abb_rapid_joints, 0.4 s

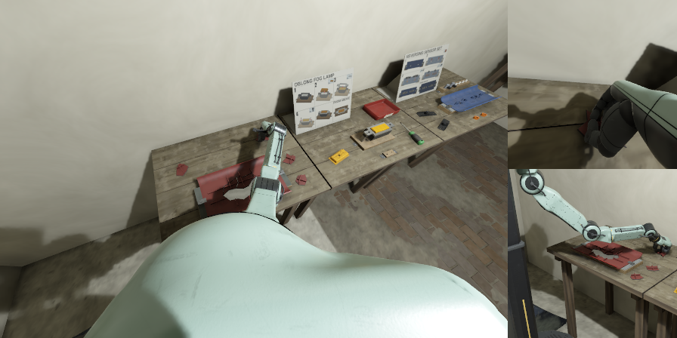R joints 29 39 53 24 -52 -6, 792 -272 4, 20 28 -94, 90 -42 7, 0, tips 22 46 128, 25 64 130, 8 53 82, -14 49 73. Torso joints 674. Camera 97 -21 781, 52 -16 -84, -30 -96 0
MoveAbsJ [28.9,38.5,52.8,23.5,-52.1,-5.7], vmax, fine, tool0;
g_MoveTo 0.0;
Set_thumb [22.1,46.4,128.1];
Set_index [24.9,64.3,130.1];
Set_middle [7.9,52.8,81.8];
Set_ring [-13.7,49.0,73.0];
Set_torso [673.7];

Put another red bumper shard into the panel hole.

MoveAbsJ [28.9,37.2,58.1,22.6,-55.9,-4.0], vmax, fine, tool0;
Set_thumb [23.4,55.5,123.2];
Set_index [26.4,55.3,125.0];
Set_middle [7.9,52.8,77.6];
Set_ring [-13.8,50.8,68.5];
